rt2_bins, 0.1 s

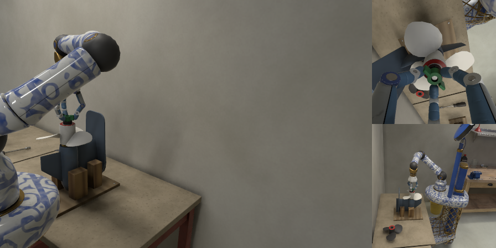R 344 296 331, 0 0 -100, -85 52 0, 32, tips 0 -26 147, 19 11 147, -21 12 147. Base. Camera 35 -729 635, 63 72 -29, 77 -63 9

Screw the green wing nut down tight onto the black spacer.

0 128 128 128 128 128 95 230 128 129 128 130 129 128 129 128 128 128 128 128
